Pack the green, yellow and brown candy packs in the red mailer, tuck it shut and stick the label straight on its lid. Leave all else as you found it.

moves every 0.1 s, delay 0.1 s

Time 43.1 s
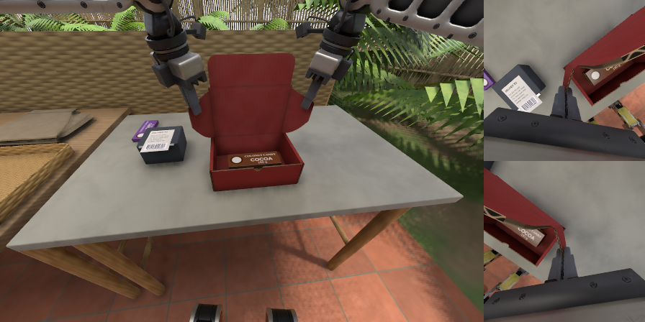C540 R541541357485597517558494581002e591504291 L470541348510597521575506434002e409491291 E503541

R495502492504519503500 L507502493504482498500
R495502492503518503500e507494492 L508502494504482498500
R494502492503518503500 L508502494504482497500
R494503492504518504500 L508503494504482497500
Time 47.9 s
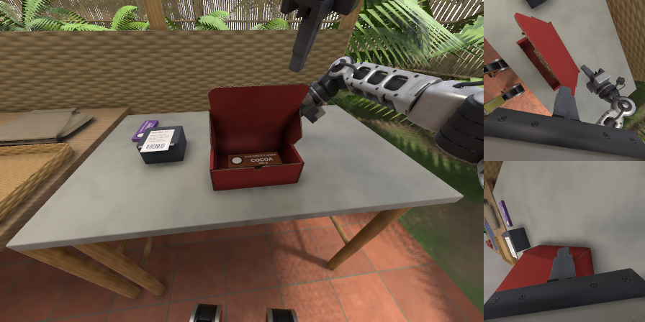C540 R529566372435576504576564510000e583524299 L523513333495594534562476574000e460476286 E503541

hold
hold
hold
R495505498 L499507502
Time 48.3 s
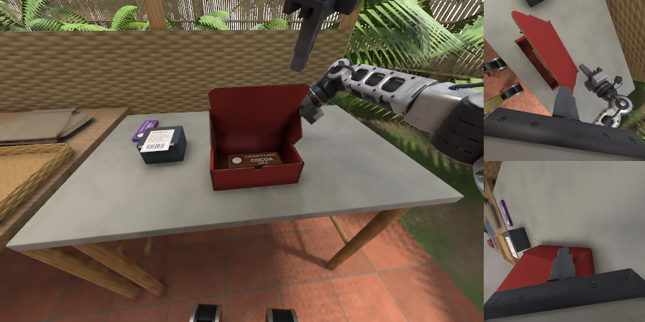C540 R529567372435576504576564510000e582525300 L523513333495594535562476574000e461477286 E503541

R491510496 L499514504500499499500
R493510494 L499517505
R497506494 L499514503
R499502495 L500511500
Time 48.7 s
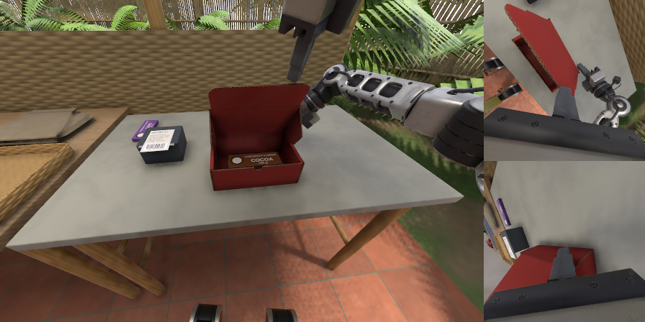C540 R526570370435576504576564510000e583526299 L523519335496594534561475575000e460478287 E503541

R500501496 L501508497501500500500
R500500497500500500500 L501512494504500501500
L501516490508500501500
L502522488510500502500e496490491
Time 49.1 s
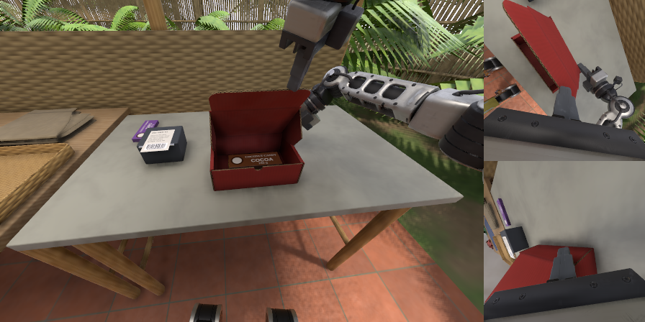C540 R526570369435576505576564510000e585526298 L523522332496592539562472574000e458477288 E503541

L502526489511500502500
L502531491512500502500
L501534494513500502500
L501535497513500502500
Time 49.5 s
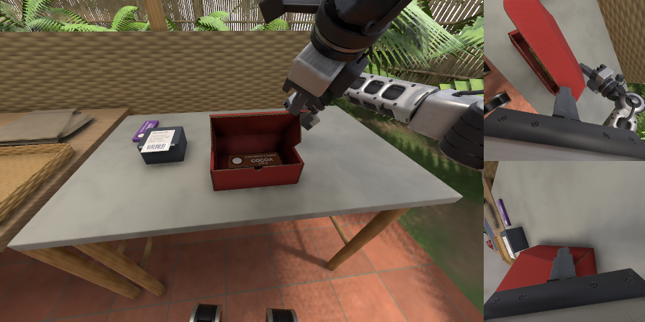C540 R526570370435576505576564510000e585526299 L524532326493584554562461568000e457473283 E503541

L501533498512500502500
L500531501510500501500
L500529505507500501500
L499525508502500500500
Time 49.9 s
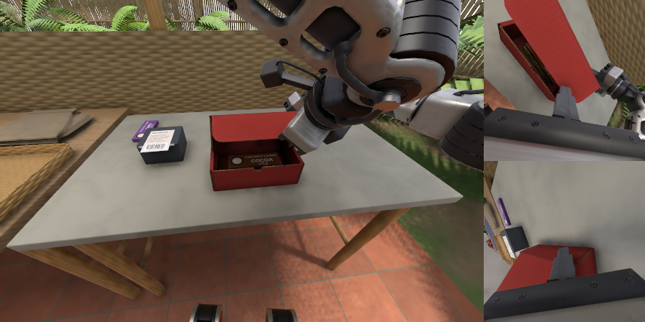C540 R526570369435576505576564510000e585526298 L524545326492574567563452561000e463473280 E503541

L499521508496500500500
L499518506490500499500
R500500499 L500517505485500498500
R499488500 L500516504482500498500
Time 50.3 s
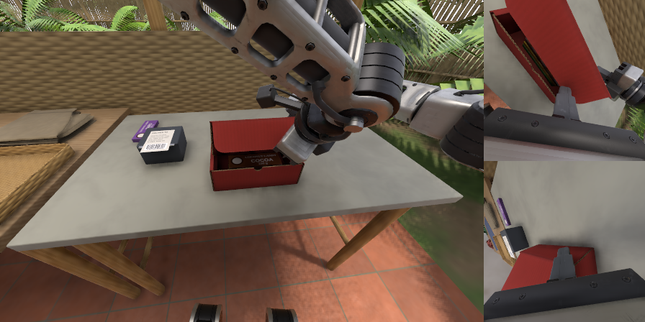C540 R526570369435576505576564510000e586526298 L523554328492579560563457565000e465477285 E503541

R499475500499500501500 L500516503481500498500
R501470490498500511500 L500514502481500497500
R503472478497500520500 L500514501482500497500
R506475468498500516500 L500512500484500498500
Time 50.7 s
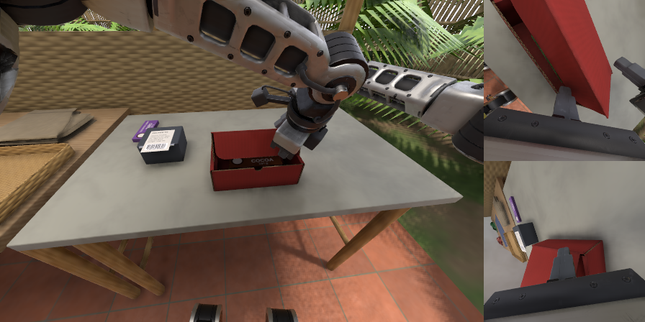C540 R526560366428569503569572508000e588524297 L524560329496593536561474575000e460485294 E503541

R505479464 L500510499486501498500
R504489467e528491477 L499507499491500499500
R503501474e521496481 L500505498496500500500
R502509483 L500503496
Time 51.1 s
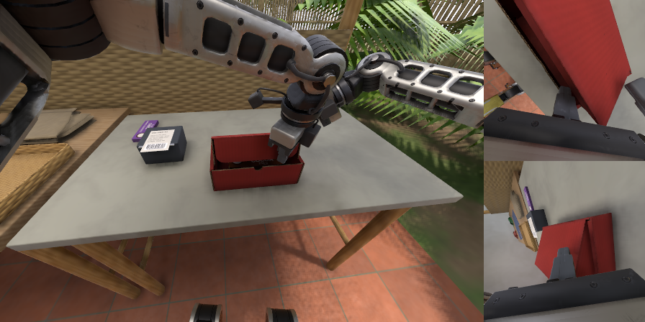C540 R528553352421562503562578508000e603523287 L524563328498598520561486578000e458491299 E503541

R501512490 L501501494
R501516492 L501499492
R501517493 L502496491
R501518495 L502492489
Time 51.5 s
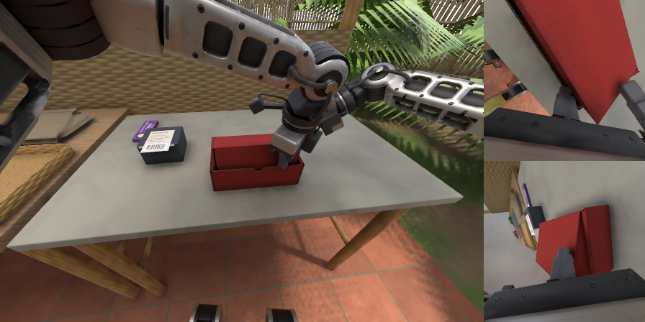C540 R529557348421561504561579508000e607525283 L524565325497598519561486578000e458491299 E503541

R501518496 L502487488
R501516498 L501482489
R501516499 L501479491
R501512500 L501481494
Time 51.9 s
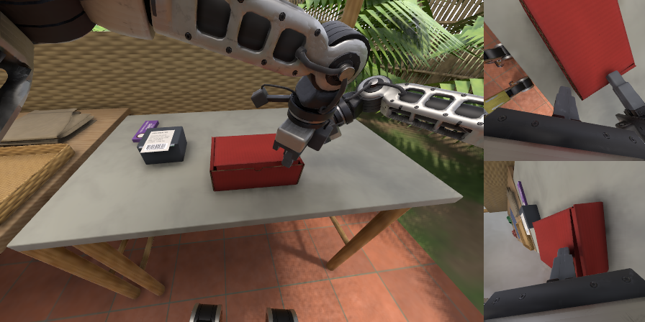C540 R529563347421561503561579508000e608528282 L525559320498598520561486578000e457488297 E503541

R501508501 L501485497
L500492499
hold
hold
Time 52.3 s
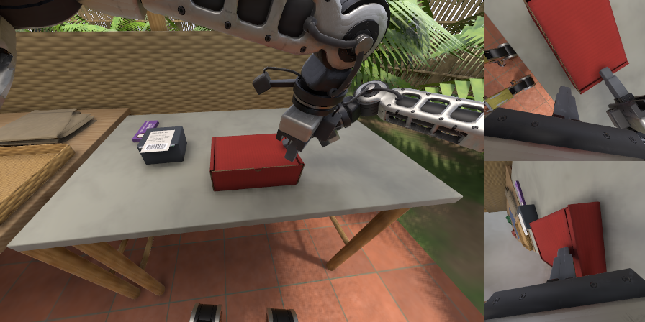C540 R529565347421561502561579508000e608529282 L525553319497598520561486578000e457485295 E503541

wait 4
L501501501
hold
L500500501
hold
R501501501 L497500501499501501540
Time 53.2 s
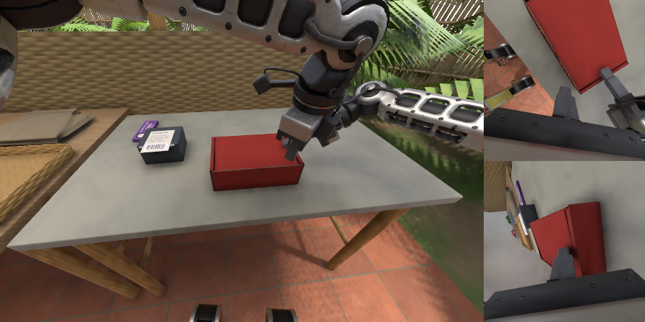C540 R529565347421561502561579508000e608529282 L525554319497598520561486578000e457485295 E503541

R504490502500501498500 L484498503498509506540
R508478504499502496500 L468496507497518512531
R510478505498505490500 L459495509496524515500
R512487506496507485500 L457495510496525516500
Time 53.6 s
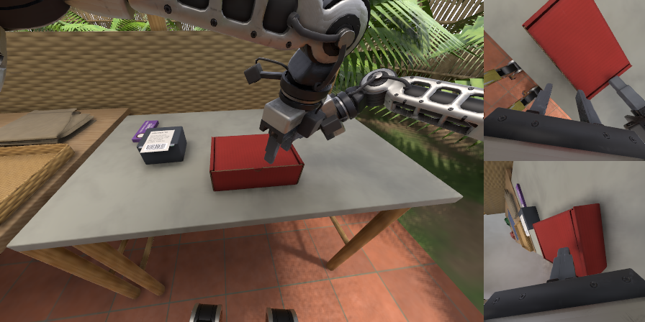C540 R531559348424564504565576505000e608526282 L515552321489598518575496566047e453485296 E503541

R514492507495508483500 L456495510496525516500
R517494507495509482500 L456495510496525517500
R518494507495509482500 L456494511496525517500
R518494507495509482500 L457494511496525517500e480495495
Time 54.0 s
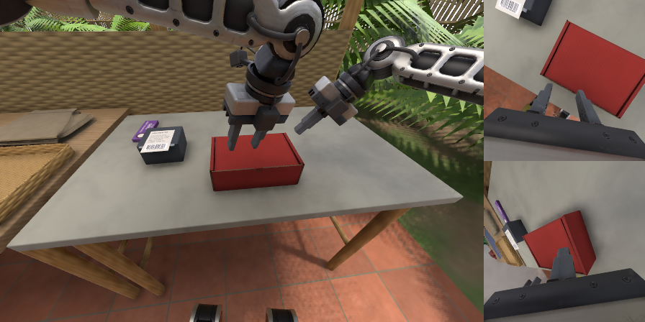C540 R538556350443582507582557491000e605516284 L496550326472594519592520533047e444485296 E503541

R518494507495509482500e484477506 L457494511496525516500
R519493507495508482500 L457493511496526516500
R519492507496508482500 L457493512496526517500
R519493507496509482500 L458494512497525517500
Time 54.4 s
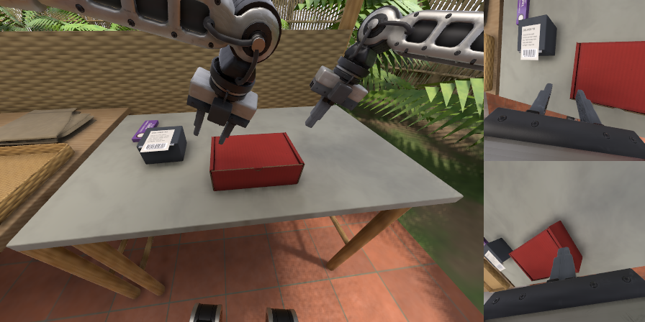C540 R546552353468595506592532476000e599507286 L477547331459587527590544495047e434483294 E503541

R519493506495509483500 L458495512497525517500
R517493506495508483500 L459496511496525516500
R514494504496507486500 L462499509496525516500
R511495503498505489500 L465504507497525516500e474500488
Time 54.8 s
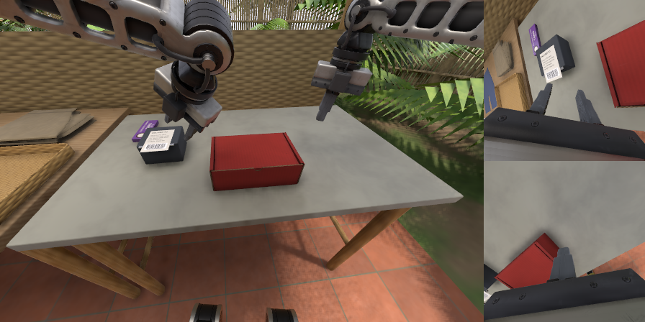C540 R553549356493600502593507463000e590501290 L459545335451578540568562461047e422483291 E503541

R507497502499503494500 L470507505500523515500
L475510503503521512500
L479513502506520509500
L482515500508519507500e470515491
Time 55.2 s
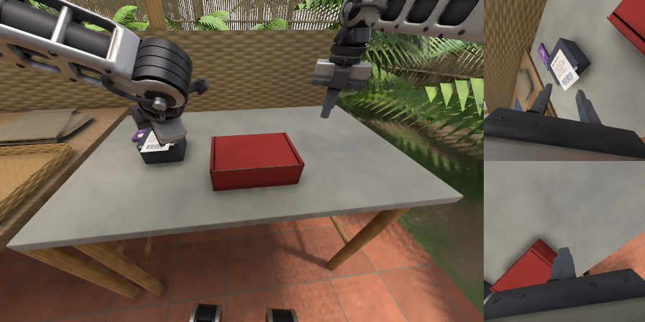C540 R556548357501600500591499459000e586499291 L447549337453567558537574444047e411484286 E503541

L485517498508519507500e466526494
L487518498507518507500e465534495
L490515498506515505500e470533494
L493511498505510503500e477526494
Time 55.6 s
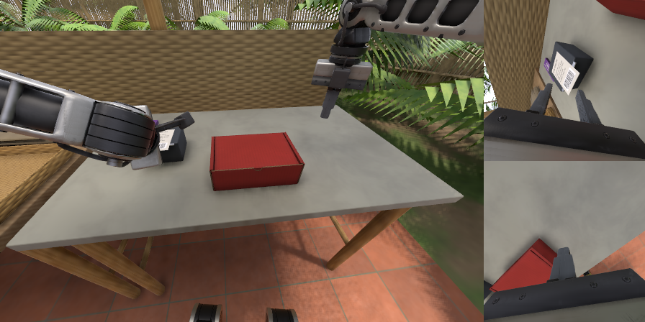C540 R556548357501600500591499460000e586499291 L441556337465555576514583446047e397494283 E503541

L496506498503505502500e488515496
hold
hold
L500500501500500500500
hold
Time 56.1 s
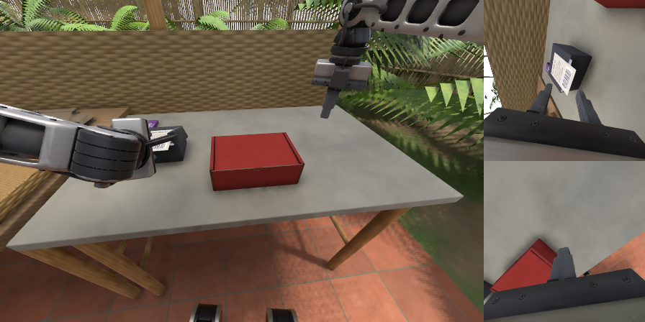C540 R556548357501600500591500460000e586499291 L439558336470552580508585448047e390502281 E503541

hold
L497505508500501500500e496509500
L495509517e492516501
L494510518499501500500e494515501
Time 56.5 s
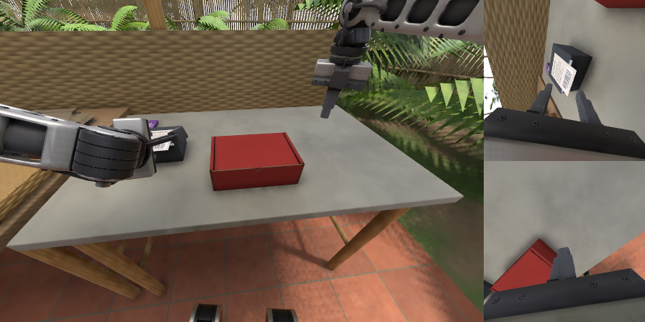C540 R556548357501600500592500460000e586499291 L439559338470552580508585448047e390503281 E503541

L495508515e496507500
L496506512
L496505510
L498503506
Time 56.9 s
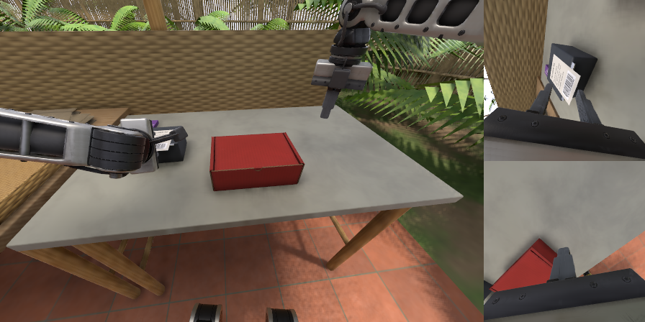C540 R556548357501600500592500460000e586499291 L436563344471552580507585447047e388507281 E503541

hold
hold
L500500500500500500460
L500500500500500500460
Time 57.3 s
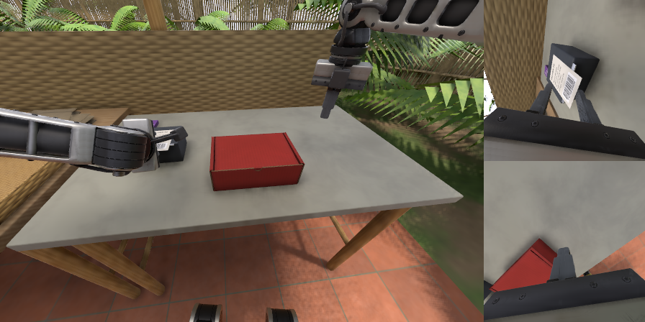C540 R556548357501600500592500460000e586499291 L436564346471552580507585447047e388508282 E503541

L500500500500500500462
hold
hold
hold
hold
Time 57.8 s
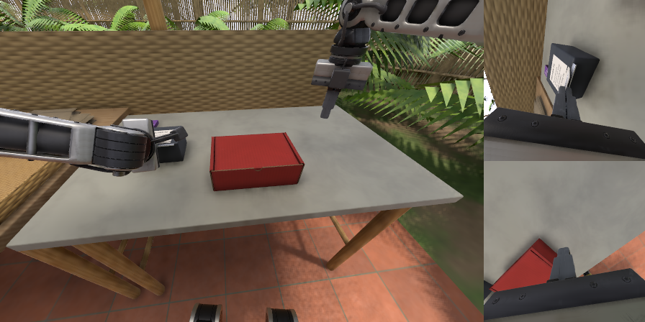C540 R556548357501600500592500460000e586499291 L436564346471552580507585447000e388508282 E503541

hold
L500499499
hold
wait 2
L501490499
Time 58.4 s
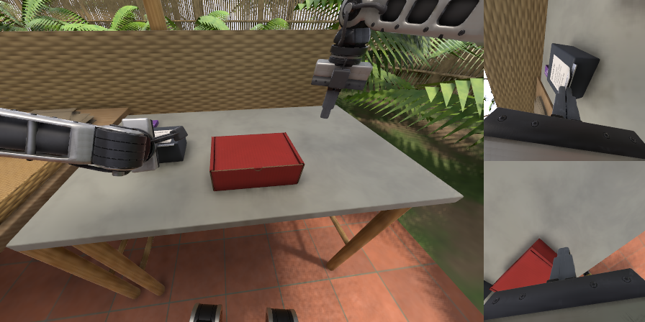C540 R556548357501600500592500460000e586499291 L436563346471552580507585447000e388508281 E503541

L501479499
L500471499
L500467500
L501463500e497484488
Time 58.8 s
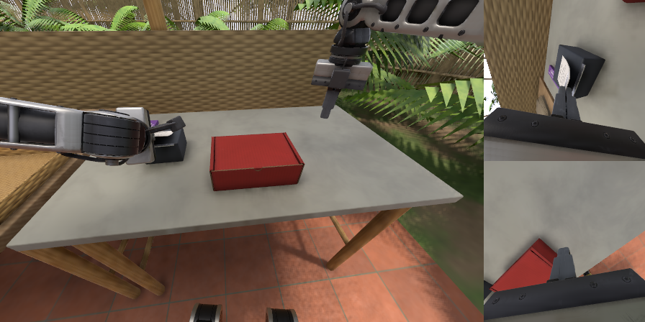C540 R556548357501600500592500460000e586499291 L436556346471552580507585447000e387505279 E503541

L505461500e501482491
L520469500502500500500e514480505
L535480500503500500500e528478519
L545493500503501501500e539480528
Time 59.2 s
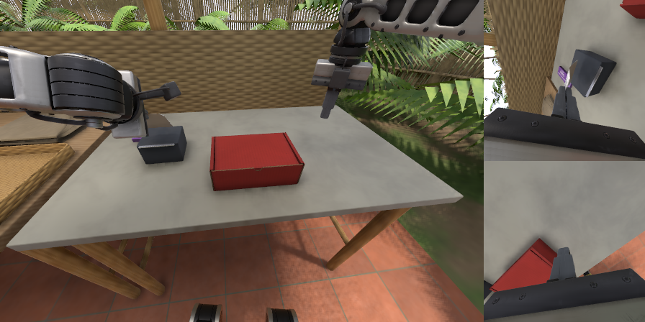C540 R556548357501600500592499460000e586499291 L440540346471552581507585448000e389498277 E503541

L550501499504501501500e546485532
L552505499504501500500e550489531
L552506499504501500500
L551505499504501500500
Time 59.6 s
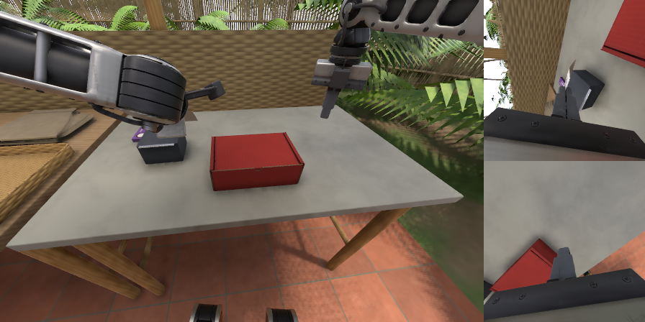C540 R556548357501600500592499460000e586499291 L461539345471547583506588453000e408491290 E503541

L551505499503501500500
L551505499503501500500
L551505499504501501500
L550505499504501501500e553504507
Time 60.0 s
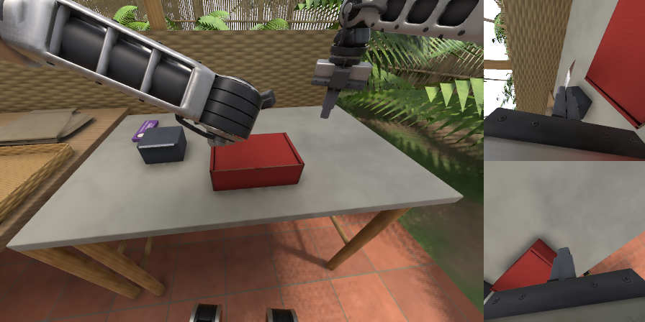C540 R556548357501600500592499460000e586499291 L483542345472543586505590457000e431491299 E503541

L547504499503501500500
L539504499503501500500
L528503499
L515501499
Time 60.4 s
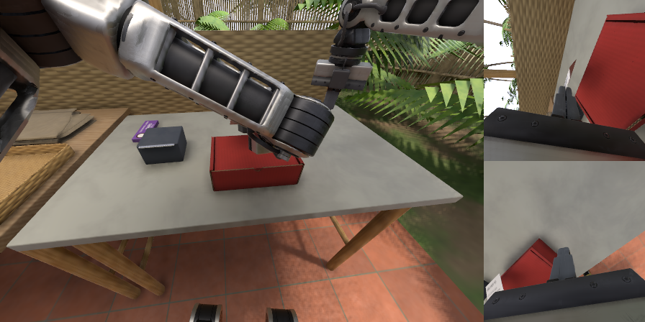C540 R556548357501600500592500460000e586499291 L503544344472538588504592462000e452494301 E503541

hold
hold
hold
hold
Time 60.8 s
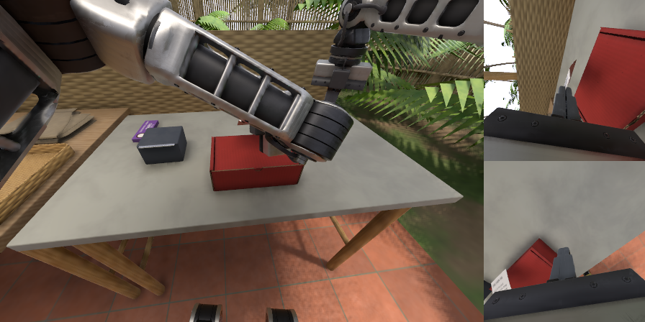C540 R556548357501600500592500460000e586499291 L507544344473538589504592462000e456494301 E503541

R483502499 L501509492501500500500e509494495
R465505498 L502517483e516495493
R454506498 L502521480
R452506498 L501523482
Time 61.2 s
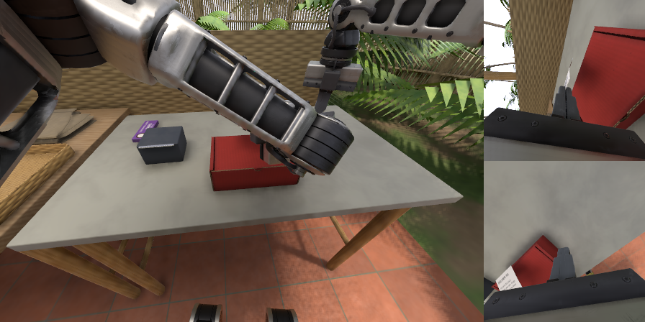C540 R548549356501600500592500460000e582499293 L507548341473537589504593463000e459493299 E503541

R452506498 L502523486
R452506497500500501500 L501522489
R452508497 L501519492
R453510498 L500515495
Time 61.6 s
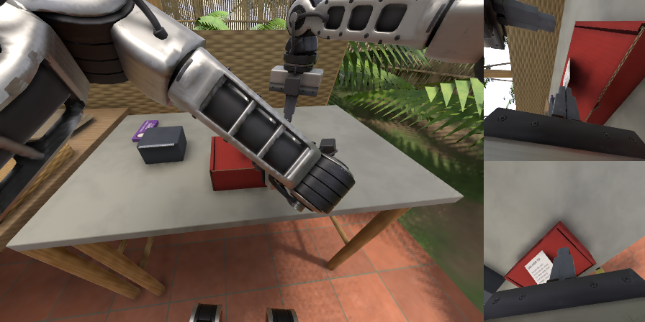C540 R528552355500600500591500460000e570499297 L508557334473537589504593463000e464498300 E503541

R458516498 L500510498
R466522497 L500506499
R476522498 L501503500
R485518499
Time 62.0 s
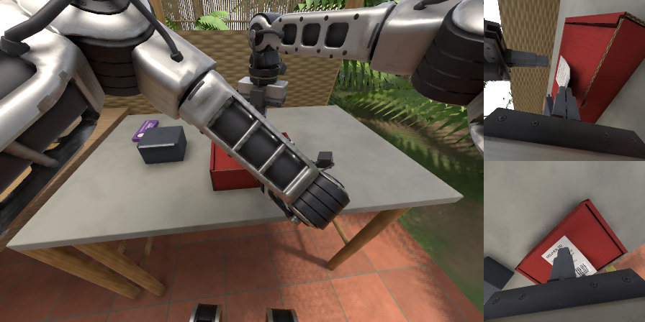C540 R510559354500600500592500460000e558503300 L508562333473537589504593463000e466500301 E503541

R493516499e495504502
R499516499 L500500500500500500514
R500510500 L500498500
L501497499
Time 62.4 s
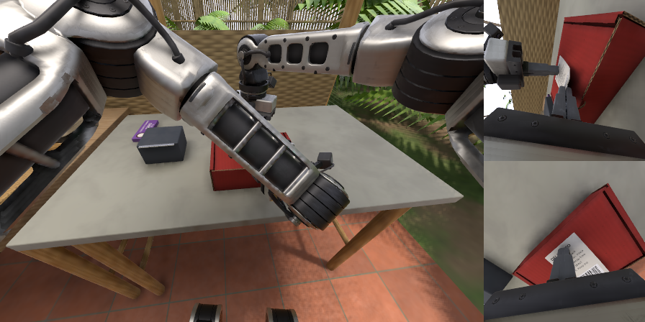C540 R505566353500600500592500460000e555506301 L508562333473537589504593463012e466501301 E503541

L502496495
L504494489
L506491481e509492493
L504489478499500500540e510483488
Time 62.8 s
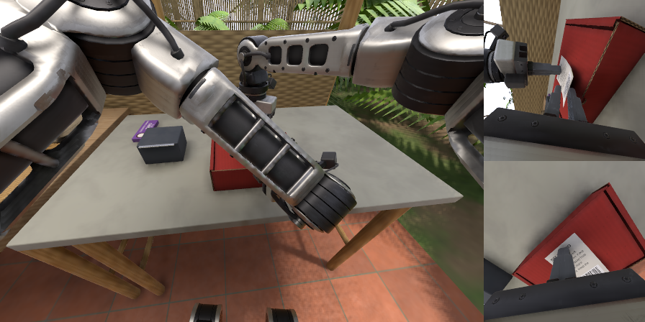C540 R505566354500600500591500460000e555506302 L509560330473537589504593463014e467500300 E503541

R501499500 L488491484495500498540e492477491
R501495498 L470495492490500497540e469473495
R502494484 L458496496487500496540e450476500
R503497469 L454496495485500496540e439484502
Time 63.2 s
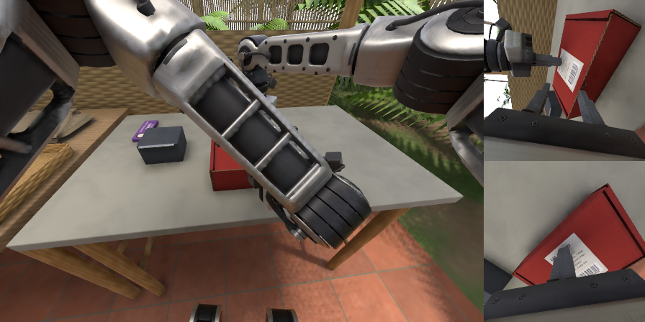C540 R506565353500600500592500460000e556505301 L504557323474544586506590456056e463491297 E503541

R503501476 L454496495485499495525e432491500
R501505490499500500500 L454496496485499495500e430496494
R500507498 L454496495485500496500
R500507499 L454496495485500496500
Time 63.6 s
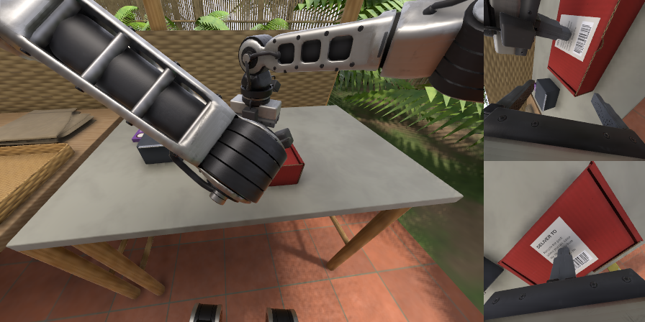C540 R506565344500600500592500460000e562501299 L484555321478563574512577438110e435486296 E503541

L456496495486500496500
L459496495487499496500e439518477
R501500500 L467496496489499497500
R501495497 L476498497492500498500
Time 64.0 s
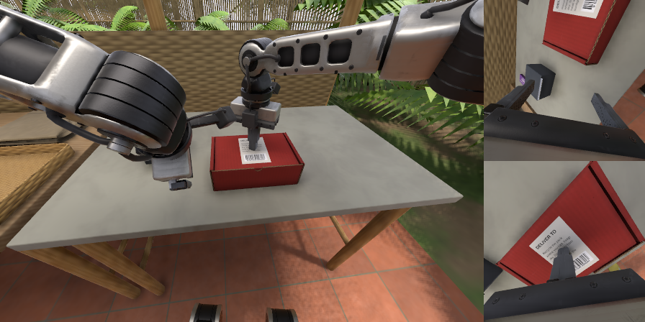C540 R506566344500600500591500460000e563502300 L465553319483579559517562423110e405491287 E503541

R502494482 L488498499496500499500
R503497469
R504502476 L500500500
R502505490
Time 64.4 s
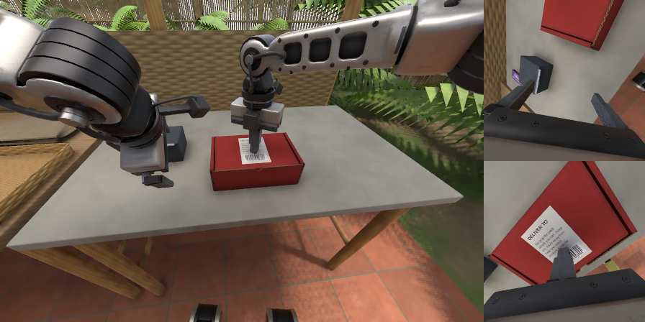C540 R507565337500600500592500460000e567499298 L458552318484583553518555418110e396494282 E503541

R500507498
R500507500
hold
R500502500
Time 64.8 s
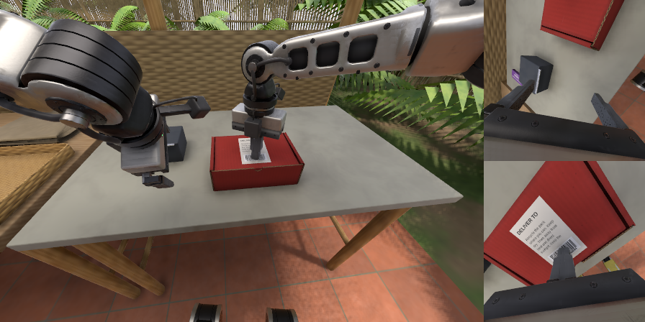C540 R508567335500600500592500460000e568499297 L458552318484583553518555419110e396494283 E503541

R500491500
R501477500500500500540
R510464499500500500540
R522459498500500500540
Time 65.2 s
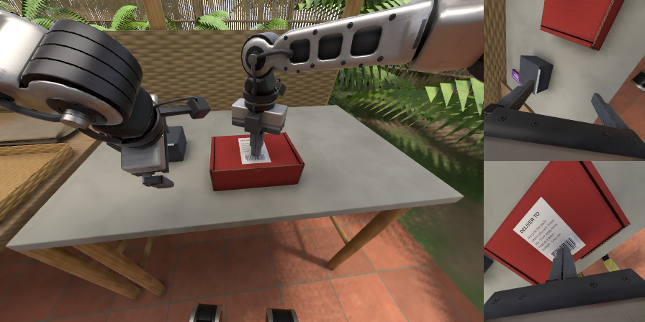C540 R508562334500600500591500460015e568497296 L458552318484583553518555419110e396494282 E503541

R533461497500500500540
R538465496500500500540
R539474495499500500529
R534483495e524494484
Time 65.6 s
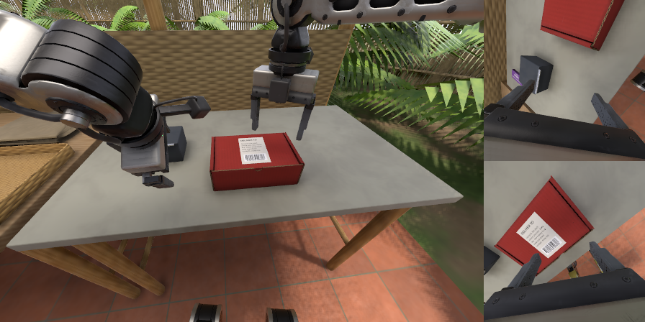C540 R521545333500600500591500459095e579491290 L458552318484583553518555419110e396494282 E503541

R520492497
hold
R500500500
R500500500
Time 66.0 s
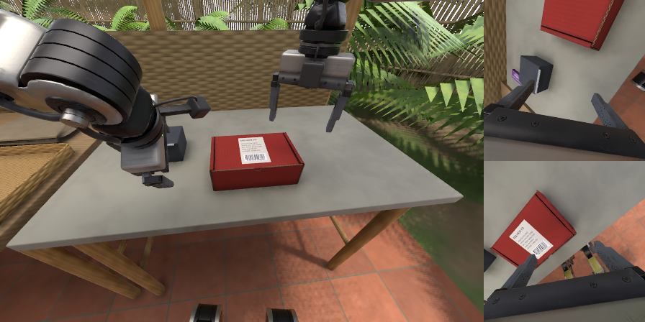C540 R530541332500600500592500460110e585489286 L458552318484583553518555419110e396494282 E503541

hold
hold
hold
hold
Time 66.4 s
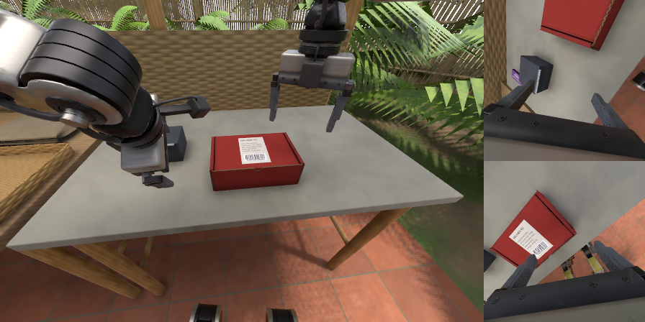C540 R530541332500600499592500460110e585489286 L458552318484583553518555419110e396494282 E503541

hold
hold
hold
hold
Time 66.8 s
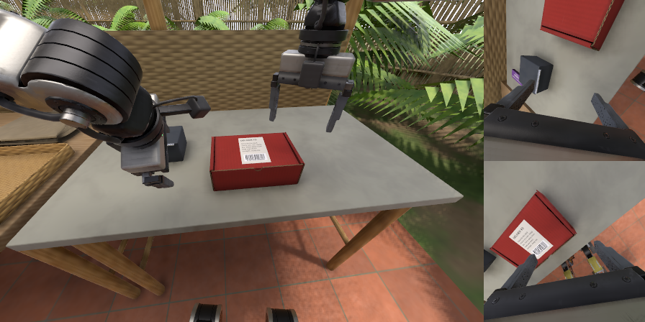C540 R530541332500600499592500460110e585489286 L458552318484583553518555419110e396494282 E503541

done
